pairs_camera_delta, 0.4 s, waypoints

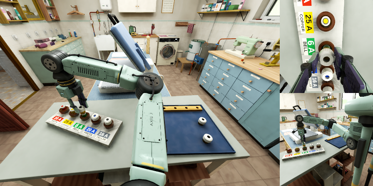R -313 74 533, 0 80 60, 35 -56 75, 34. Base. Camera 504, 0 -80 -60

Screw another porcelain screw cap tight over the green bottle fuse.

position x=+1 y=+8 z=+6 grip=-6 | base forward=+0 left=+0 turn_left=+0.0
